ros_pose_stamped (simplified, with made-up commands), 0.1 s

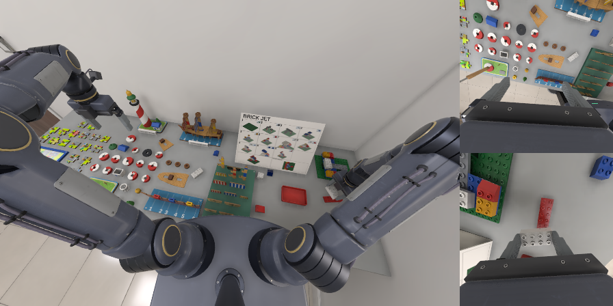R 343 -492 77, 1 0 -100, -95 -32 -1, 63. L 415 454 398, 0 0 -100, 0 -100 0, 110. Base. Camera 44 4 806, 56 3 -83, 6 -100 0
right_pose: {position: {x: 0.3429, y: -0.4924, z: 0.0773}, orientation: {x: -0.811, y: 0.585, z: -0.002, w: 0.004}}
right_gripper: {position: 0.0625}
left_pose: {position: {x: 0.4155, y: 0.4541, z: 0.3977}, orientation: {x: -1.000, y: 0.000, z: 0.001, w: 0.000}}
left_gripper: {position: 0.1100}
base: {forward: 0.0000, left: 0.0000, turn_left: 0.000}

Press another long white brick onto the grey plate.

right_pose: {position: {x: 0.3943, y: -0.5165, z: 0.0856}, orientation: {x: -0.770, y: 0.638, z: -0.003, w: 0.005}}
right_gripper: {position: 0.0531}
left_pose: {position: {x: 0.4155, y: 0.4542, z: 0.3975}, orientation: {x: -1.000, y: 0.000, z: 0.001, w: 0.000}}
base: {forward: 0.0001, left: 0.0002, turn_left: 0.000}
